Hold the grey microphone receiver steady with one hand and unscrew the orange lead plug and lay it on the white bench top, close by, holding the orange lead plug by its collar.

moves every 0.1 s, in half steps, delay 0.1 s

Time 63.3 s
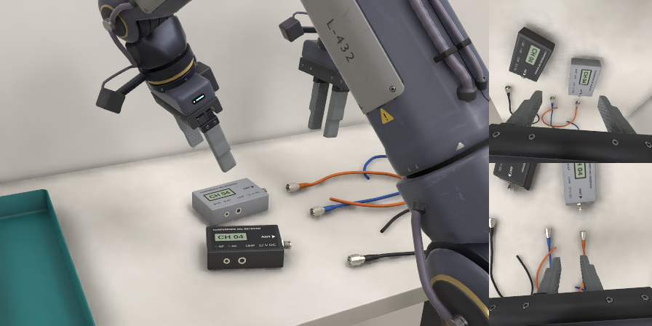C525 R532588467489599493448500586028e609512440 L491586442536591522449500586082e508496371

hold
hold
hold
hold
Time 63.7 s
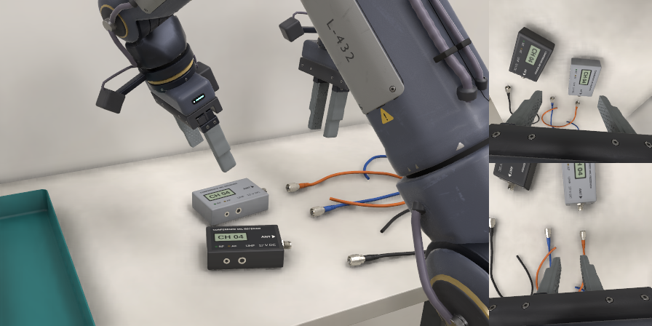C525 R532588467489599493448500586028e609512440 L491586442536591522449500586082e508496371

done
